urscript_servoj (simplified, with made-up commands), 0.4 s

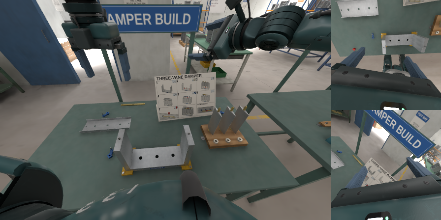R joints 121 40 -106 102 66 -21 7, 584 -24 493, 70 67 -25, 62 -41 67, 110. L joints 147 49 -120 104 127 -98 48, 388 241 434, 0 0 -100, 0 -100 0, 110. Torso joints 480. Base. Head 11 42. Camera 111 16 574, 73 14 -67, 19 -98 0
right: servoj([2.1123, 0.6898, -1.8552, 1.7863, 1.1433, -0.3611, 0.1141])
right: rq_move(0)
left: servoj([2.5572, 0.8503, -2.0882, 1.8127, 2.2210, -1.7028, 0.8381])
left: rq_move(0)
set_torso([0.480])
set_base([0.000, 0.000, 0.0000])
set_head([0.1884, 0.7330])

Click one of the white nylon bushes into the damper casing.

right: servoj([2.0829, 0.7385, -1.8470, 1.8301, 1.4564, -0.8247, 0.5583])
